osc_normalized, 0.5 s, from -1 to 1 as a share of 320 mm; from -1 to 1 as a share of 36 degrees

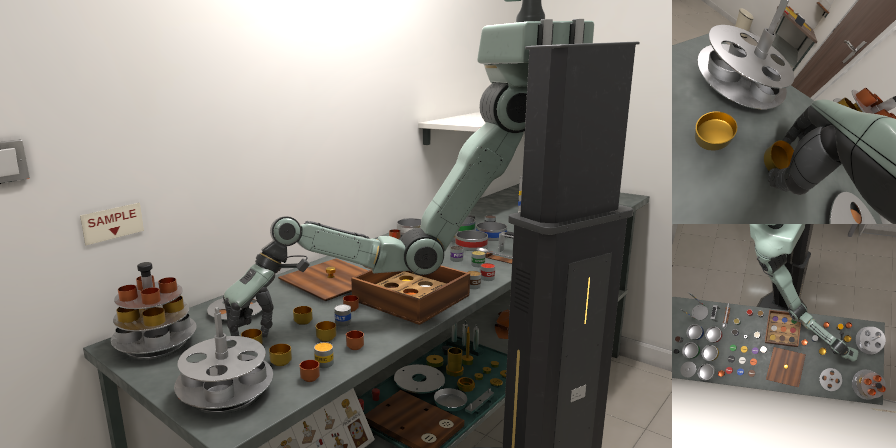R 234 634 30, 0 0 -100, -13 99 0, 27, tips 20 23 148, 19 86 150, 8 52 87, -14 48 77. Camera -949 967 657, 86 -42 -28, -44 -89 -4

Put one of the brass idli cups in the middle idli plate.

[-0.097, 0.002, 0.172, 0.000, 0.000, 0.000, 0.80, -0.002, 0.004, 0.001, 0.003, -0.005, 0.000, 0.000, 0.000, -0.019, 0.000, 0.003, -0.014]
